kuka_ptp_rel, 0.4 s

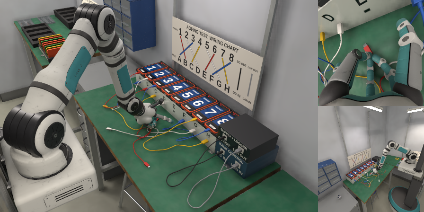R joints -35 53 111 -159 25 -9, 588 320 14, 60 23 -76, -71 -28 -65, 1, tips 0 -7 144, 89 -29 145, 8 5 143, -6 5 144, -90 -29 145. Torso joints 737. Base. Camera 34 -646 861, 43 71 -57, 85 -52 -1

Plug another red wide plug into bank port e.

PTP_REL {A1 -0.24, A2 -1.69, A3 0.44, A4 2.62, A5 -1.11, A6 -1.94}
GRIP(0.2)
SET_middle({middle_x -0.5, middle_y -1.0, middle_z -0.3})
